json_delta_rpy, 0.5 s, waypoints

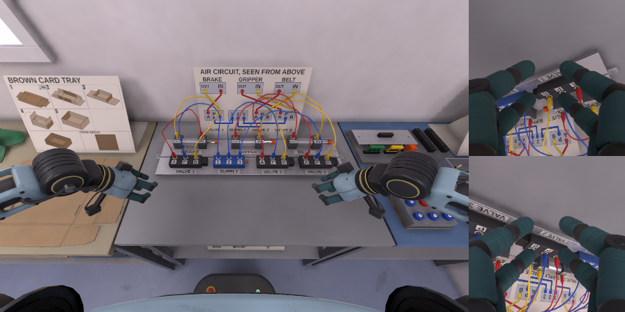R 376 -262 137, 35 24 -91, -57 82 0, 23, tips 19 -20 131, 19 19 131, -19 19 131, -19 -20 131. L 381 261 137, 35 -24 -91, 58 82 0, 22, tips 19 20 131, 19 -19 131, -19 -19 131, -19 20 131. Base. Head 0 53. Camera 126 0 624, 60 0 -80, 0 -100 0

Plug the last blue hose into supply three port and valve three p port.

{"done": true}
